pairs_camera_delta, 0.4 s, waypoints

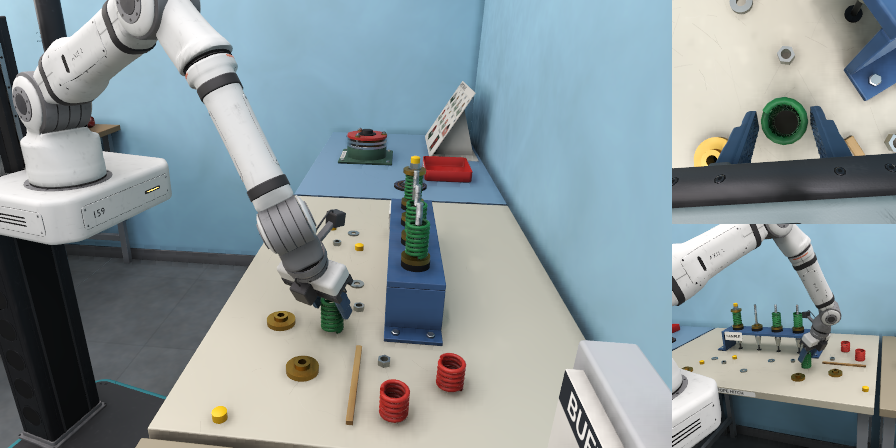R -8 143 857, 28 63 72, 83 22 -51, 51. Base. Camera 507, 1 -92 -38

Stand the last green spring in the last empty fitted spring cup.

position x=+0 y=+0 z=-1 rotation rx=-0.1 ry=+0.0 rz=+0.0 grip=-25 | base forward=+0 left=+0 turn_left=+0.0
